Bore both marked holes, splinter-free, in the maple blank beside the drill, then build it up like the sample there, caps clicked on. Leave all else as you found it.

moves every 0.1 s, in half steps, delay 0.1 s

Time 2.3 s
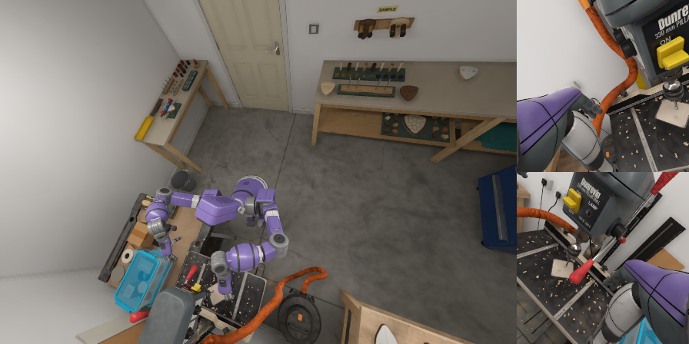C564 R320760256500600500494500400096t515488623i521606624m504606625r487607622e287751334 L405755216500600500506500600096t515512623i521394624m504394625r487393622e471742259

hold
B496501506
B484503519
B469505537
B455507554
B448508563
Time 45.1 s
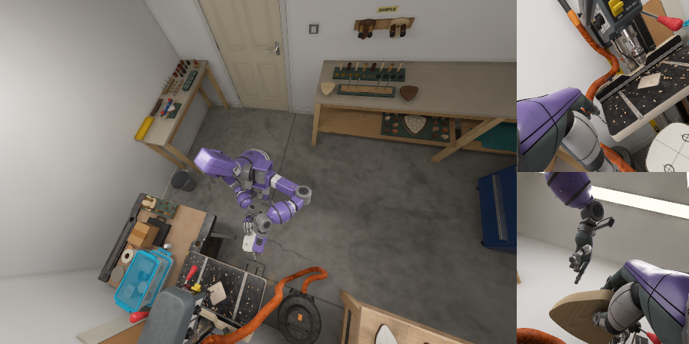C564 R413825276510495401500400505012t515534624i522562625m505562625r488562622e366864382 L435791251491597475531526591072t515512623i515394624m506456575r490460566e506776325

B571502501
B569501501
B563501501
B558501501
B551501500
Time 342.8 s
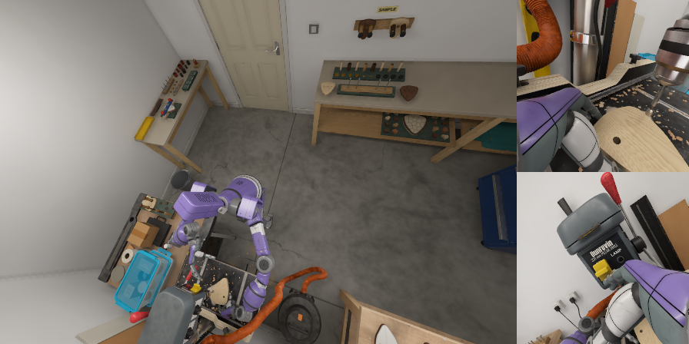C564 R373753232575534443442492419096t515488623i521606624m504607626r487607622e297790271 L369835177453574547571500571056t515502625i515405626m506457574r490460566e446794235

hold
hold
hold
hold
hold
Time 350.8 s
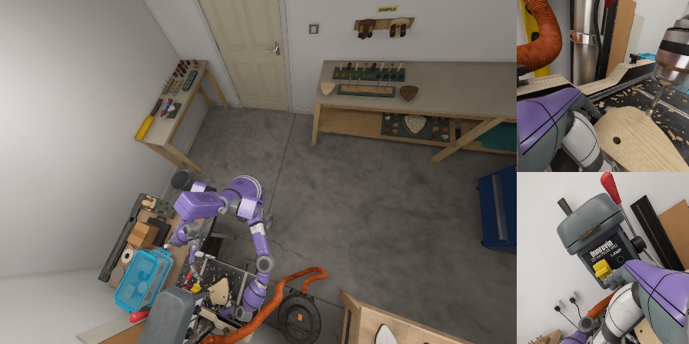C564 R373753232575534443442492419096t515488623i521606624m504607626r487607622e297790271 L369835177453574547571500571056t515502625i515405626m506457574r490460566e446794235

hold
hold
hold
hold
hold
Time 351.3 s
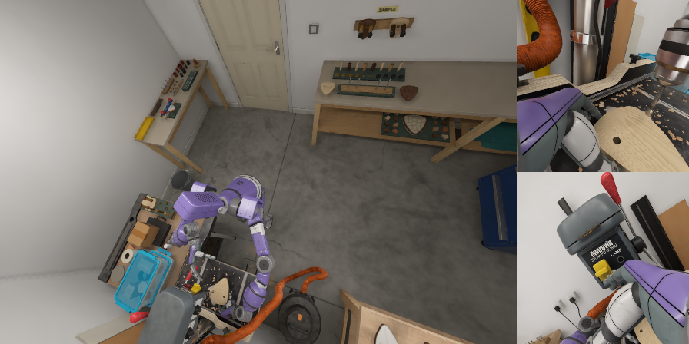C564 R373753232575534443442492419096t515488623i521606624m504607626r487607622e297790271 L369835177453574547571500571056t515502625i515405626m506457574r490460566e446794235

hold
hold
hold
hold
hold
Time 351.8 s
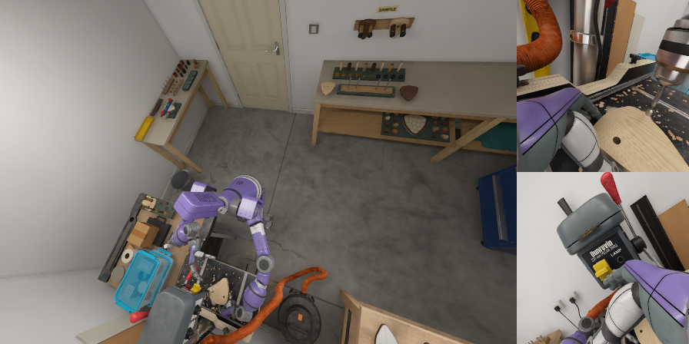C564 R373753232575534443442492419096t515488623i521606624m504607626r487607622e297790271 L369835177453574547571500571056t515502625i515405626m506457574r490460566e446794235

hold
hold
hold
hold
hold
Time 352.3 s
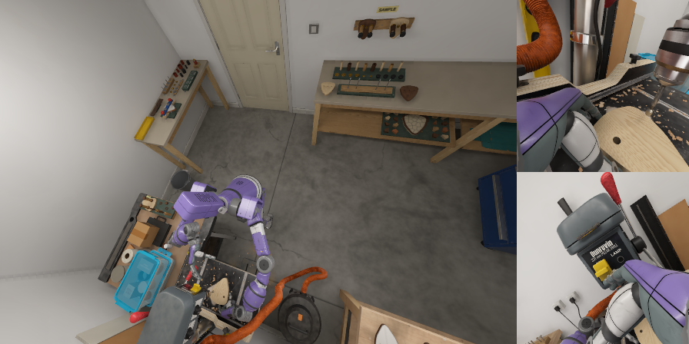C564 R373753232575534443442492419096t515488623i521606624m504607626r487607622e297790271 L369835177453574547571500571056t515502625i515405626m506457574r490460566e446794235

hold
hold
hold
hold
hold
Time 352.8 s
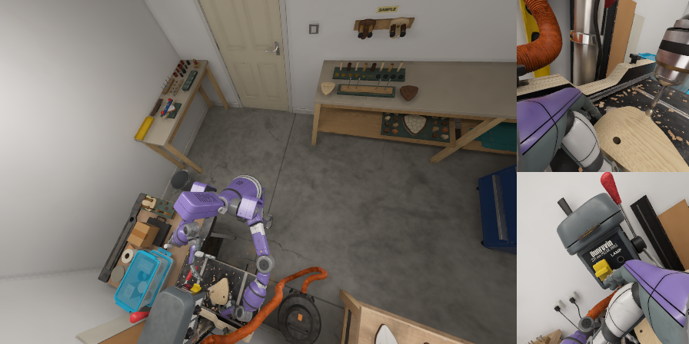C564 R373753232575534443442492419096t515488623i521606624m504607626r487607622e297790271 L369835177453574547571500571056t515502625i515405626m506457574r490460566e446794235

hold
hold
hold
hold
hold
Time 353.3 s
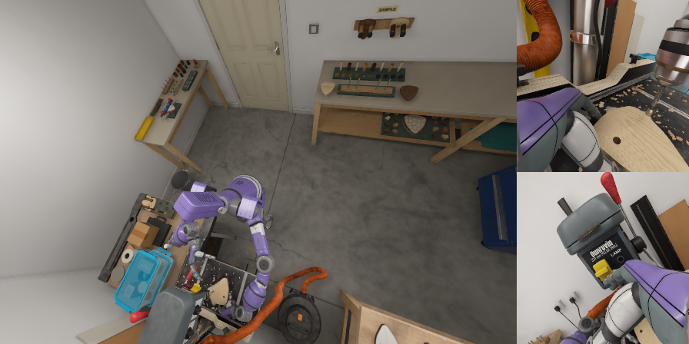C564 R373753232575534443442492419096t515488623i521606624m504607626r487607622e297790271 L369835177453574547571500571056t515502625i515405626m506457574r490460566e446794235

hold
hold
hold
hold
hold
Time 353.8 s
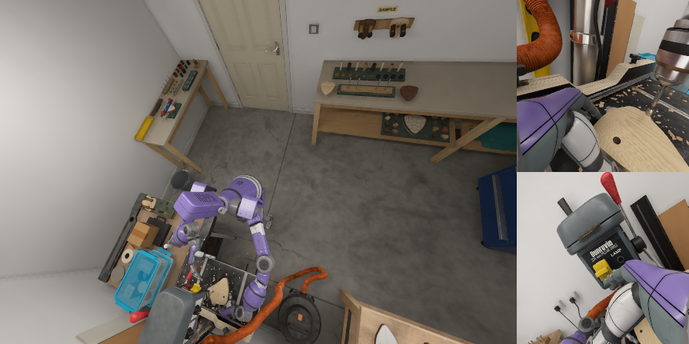C564 R373753232575534443442492419096t515488623i521606624m504607626r487607622e297790271 L369835177453574547571500571056t515502625i515405626m506457574r490460566e446794235

hold
hold
hold
hold
hold
